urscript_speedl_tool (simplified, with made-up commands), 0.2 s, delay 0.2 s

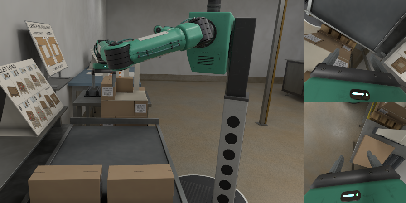R 39 155 2015, -2 100 1, -80 -1 -60, 75. L -257 270 1327, 0 100 -1, -89 -1 -46, 99. Base. Camera 1267, 1 26 97, 100 -4 0

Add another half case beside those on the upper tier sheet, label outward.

right: speedl(in_tool([0.002, 0.001, -0.001, 0.00, 0.00, 0.00]), a=5)
right: rq_move(81)
left: speedl(in_tool([0.243, 0.153, 0.024, 0.00, -0.01, -0.51]), a=5)
left: rq_move(25)
set_base([0.000, 0.000, 0.00])
